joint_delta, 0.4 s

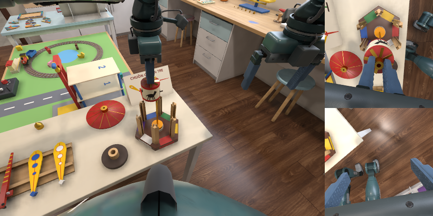R joints 107 60 -89 108 -77 101 -131, 419 -278 1013, 0 1 -100, 0 -100 -1, 110. L joints 115 15 -106 84 -64 85 -17, 472 27 1001, -1 1 -100, -99 -15 1, 15. Torso joints 331. Base. Camera 109 -2 1259, 68 -1 -73, -2 -100 0

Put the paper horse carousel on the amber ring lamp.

R500500500500500500499500 L489475500485494487517497 B500500500
